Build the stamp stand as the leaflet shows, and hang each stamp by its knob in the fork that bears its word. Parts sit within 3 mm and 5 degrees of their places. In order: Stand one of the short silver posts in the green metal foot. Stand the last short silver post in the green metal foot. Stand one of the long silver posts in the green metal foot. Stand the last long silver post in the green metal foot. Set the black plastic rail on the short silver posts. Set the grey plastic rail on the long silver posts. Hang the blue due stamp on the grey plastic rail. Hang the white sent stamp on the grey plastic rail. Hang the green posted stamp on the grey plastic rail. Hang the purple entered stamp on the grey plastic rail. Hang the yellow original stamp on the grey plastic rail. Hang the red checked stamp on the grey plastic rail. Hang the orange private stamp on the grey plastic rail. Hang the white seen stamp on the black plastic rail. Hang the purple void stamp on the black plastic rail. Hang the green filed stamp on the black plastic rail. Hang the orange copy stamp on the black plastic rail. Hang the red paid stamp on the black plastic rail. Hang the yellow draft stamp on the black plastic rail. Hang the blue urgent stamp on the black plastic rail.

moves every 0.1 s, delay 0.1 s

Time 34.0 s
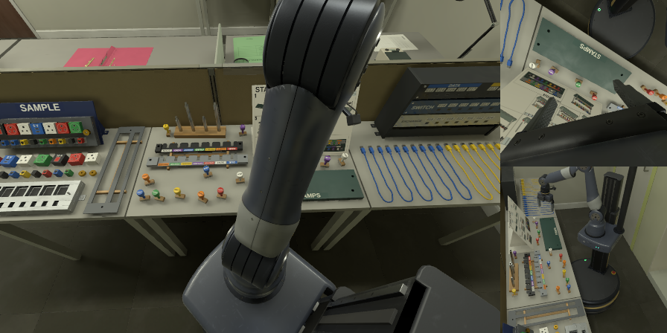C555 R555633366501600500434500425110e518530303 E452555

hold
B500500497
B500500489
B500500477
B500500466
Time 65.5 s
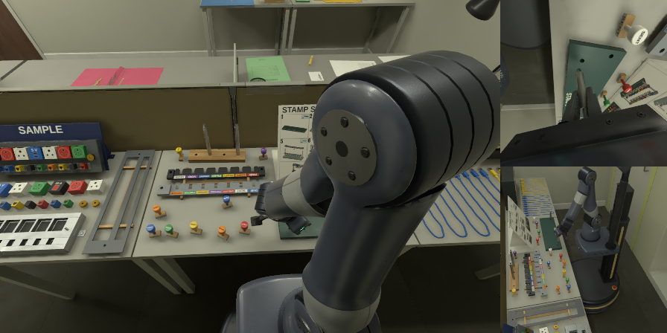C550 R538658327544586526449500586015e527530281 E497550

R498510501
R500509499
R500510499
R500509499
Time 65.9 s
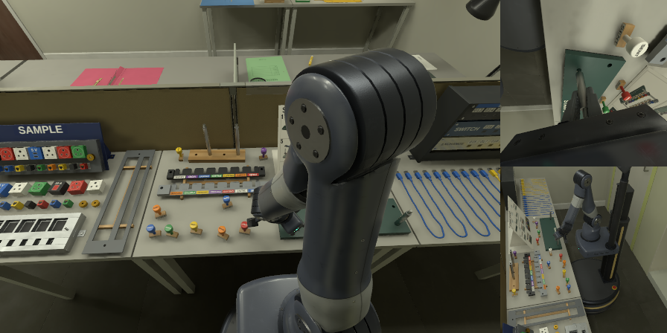C550 R537664329544586526449499586015e523533288 E497550

R501506500
hold
hold
R501501499500500500523
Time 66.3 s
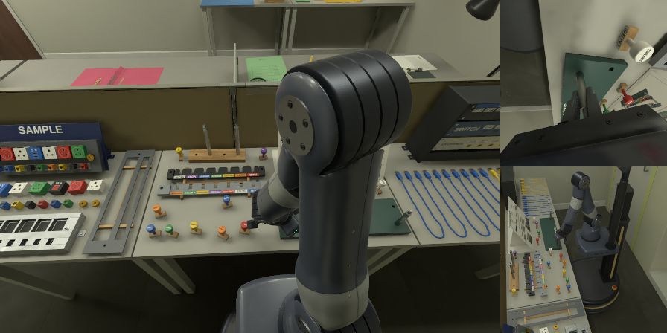C550 R537666329544586526449500586015e522535291 E497550

hold
hold
hold
hold
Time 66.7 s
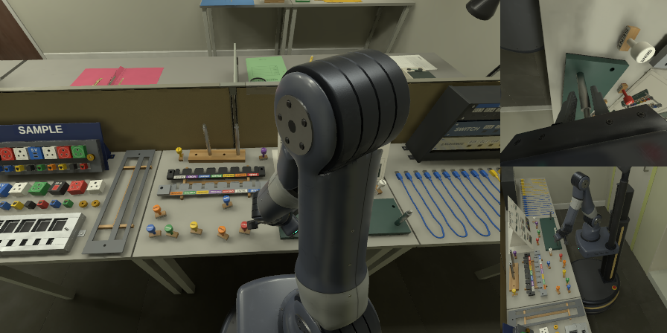C550 R537666328544586526449500586034e521535292 E497550

hold
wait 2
R500488500
R497476498
R487467492
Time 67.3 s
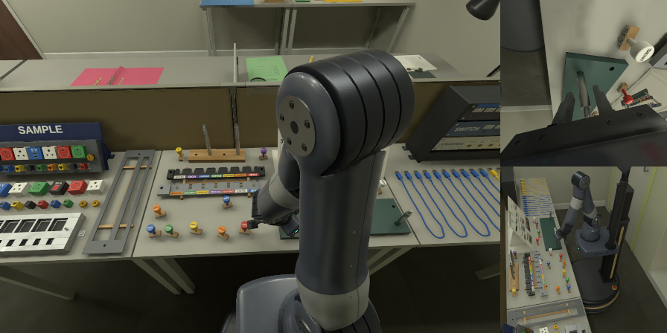C550 R537664328544586526449500586038e523533289 E497550

R476461487
R469459486499498500500
R466458491499496501500
R468460504498493502500
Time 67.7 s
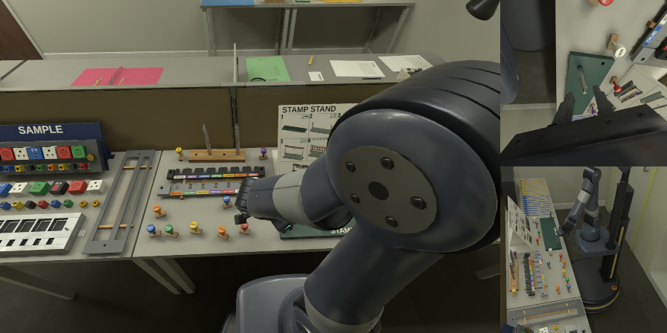C550 R527648324543586527448500585038e530528269 E497550

R472463518497489503500
R481472536497485504500
R489480550496483505500
R491487558495482505500
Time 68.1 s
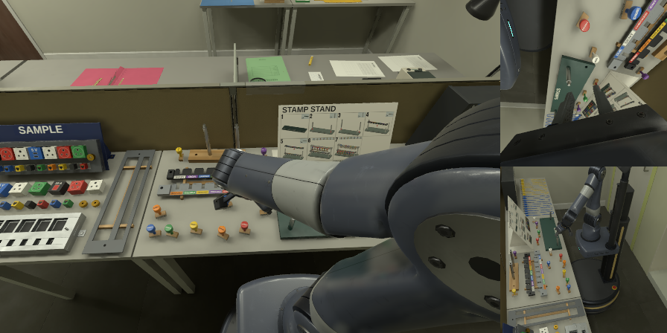C550 R515632332535589530435500576038e536527262 E497550

R489490558496482504500
R487493557496482503500
R485496557495482503500
R483498556495482503500
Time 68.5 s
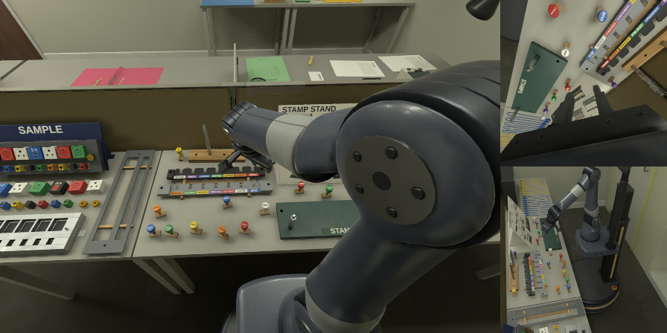C550 R510627357521593530417500556038e530529274 E497550

R482499556496482503500
R480500556496482503500
R479501555495483502500
R478503554495483501500
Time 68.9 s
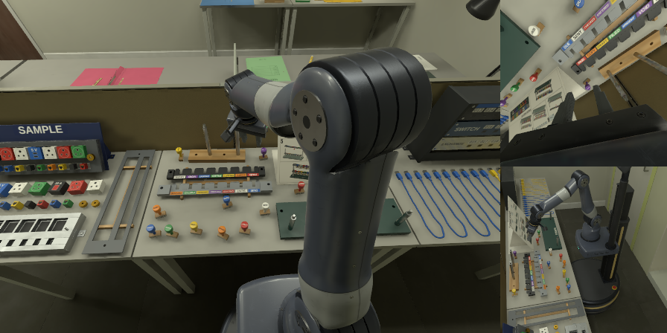C550 R502627382509596527405500532038e524535294 E497550

R478503552495483501500
R480503548496485501500
R483504540497488501500
R488506526498492501500
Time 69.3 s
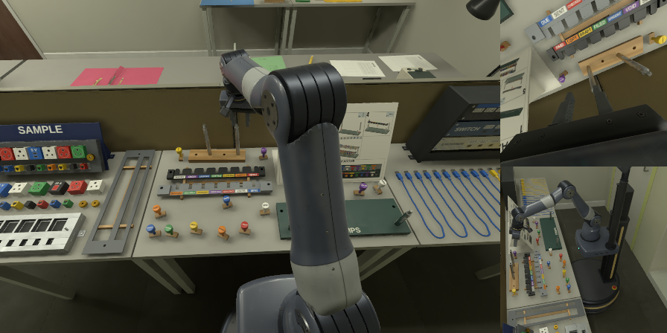C550 R493629405502598520400500508038e518549315 E497550

R494508513499496500500
R499505504
R500501500
hold
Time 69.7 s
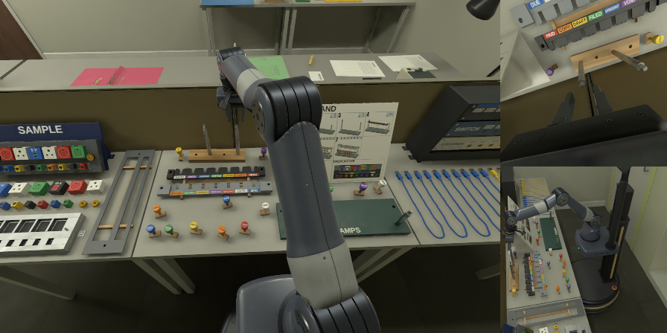C550 R490632412500599517400500500038e516557323 E497550

hold
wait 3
R502499498
hold
hold
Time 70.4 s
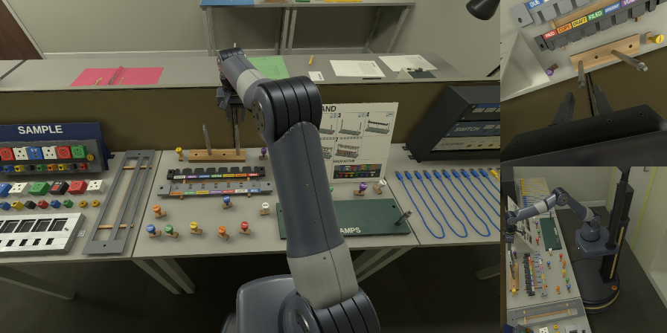C550 R490632412500598517400500500038e516557323 E497550

hold
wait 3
R501508498
R502519497
R502528498
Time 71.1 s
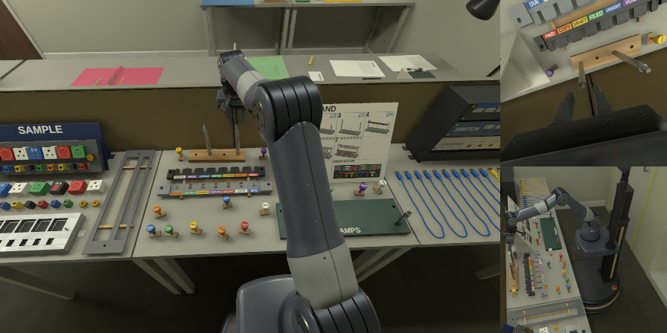C550 R490635412500598517400500500038e516557323 E497550

R501531499
R501526499
R501516499
R501508499
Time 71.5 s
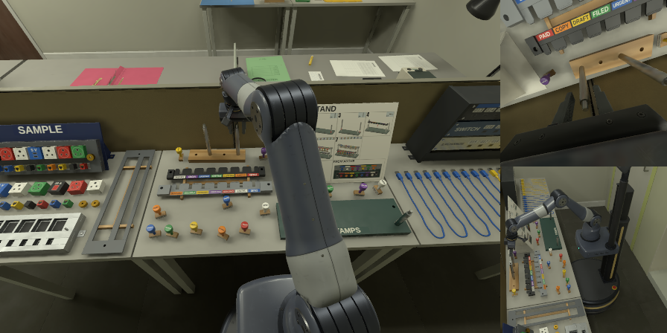C550 R490647412500598517400500500038e515560326 E497550

hold
hold
R501498499500499500462
hold
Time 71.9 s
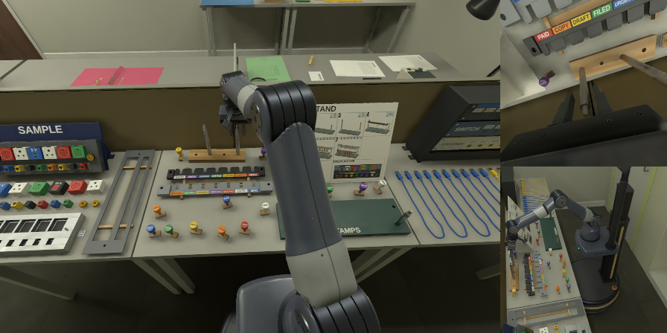C550 R490648412500598517400500499032e515561326 E497550

hold
R500499499
hold
hold
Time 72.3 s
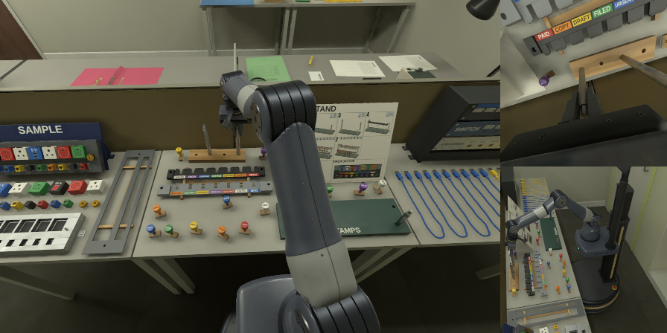C550 R490648412500598517400500499015e515561326 E497550

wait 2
R501488499
R502476498
R506471492
R512472484
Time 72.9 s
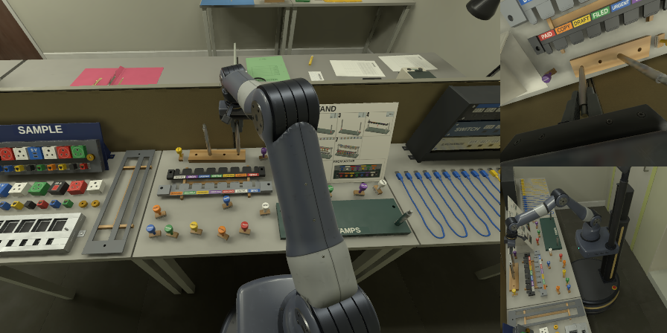C550 R491642411500598517400500499015e515559324 E497550

R521471473
R530471466
R537474462
R541478462
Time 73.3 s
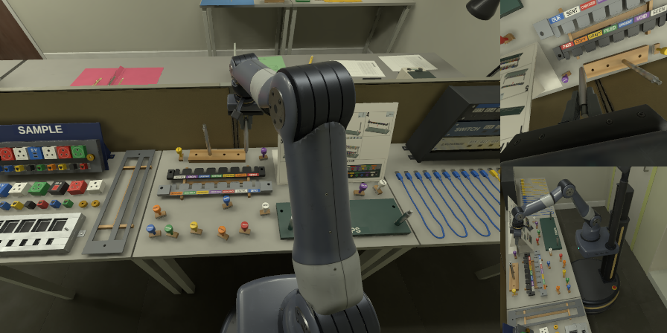C550 R501629399500598518400500499015e521547313 E497550

R545482463
R547486465
R549490467
R550494468
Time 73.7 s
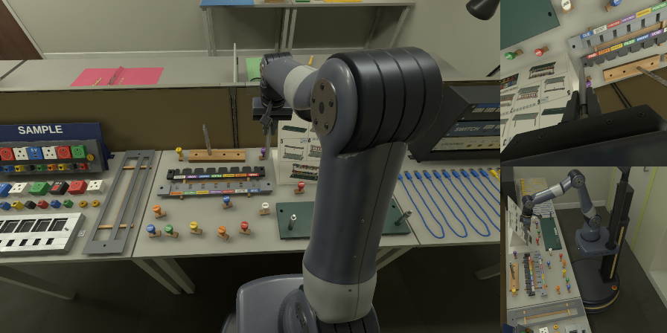C550 R520622383500598518400500499015e531535296 E497550

R553497468500501500500
R554499470
R553501472
R554503474
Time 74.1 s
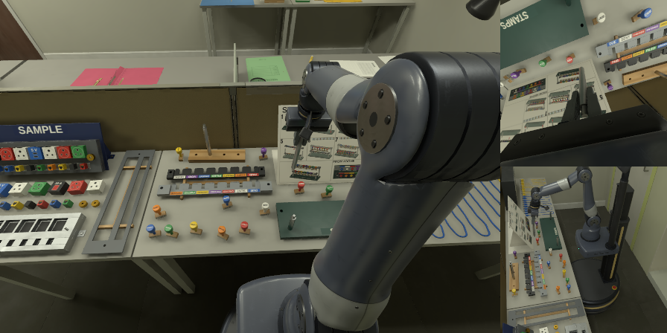C550 R546622368500598518400500499015e539530280 E497550

R555505476
R555506479
R557506481
R558507483
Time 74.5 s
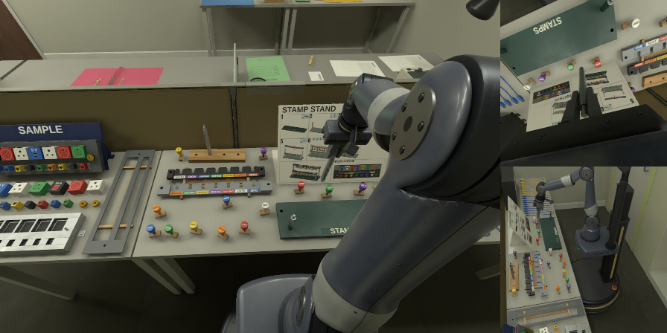C550 R567624359500598518400500499015e542529277 E497550

R557508486
R558510488
R558511491
R558512494
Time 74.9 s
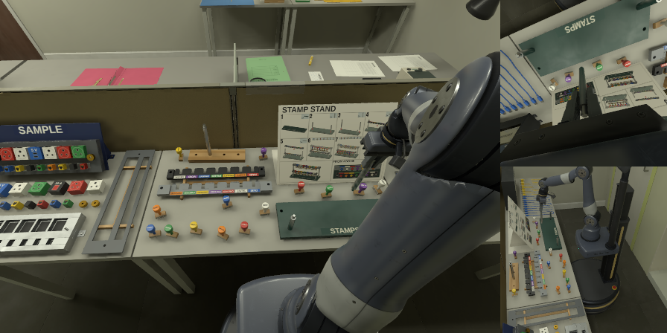C550 R595628352500598517400500499015e552531281 E497550

R559513496
R558513498
R554512500
R544512501
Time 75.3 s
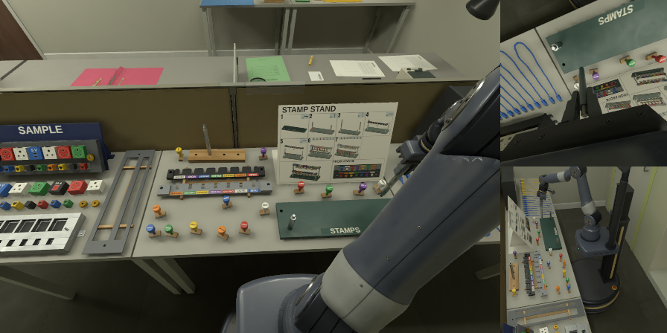C550 R620634350500599517400500499015e566537288 E497550

R529513501
R513513501
R504508501
hold
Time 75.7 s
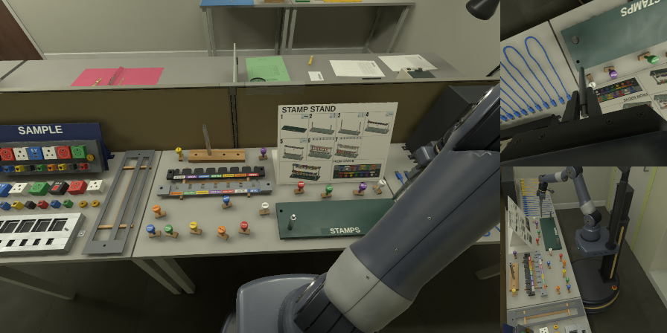C550 R628639351500599517400500500015e572540291 E497550

hold
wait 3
R498500500
hold
R498499499
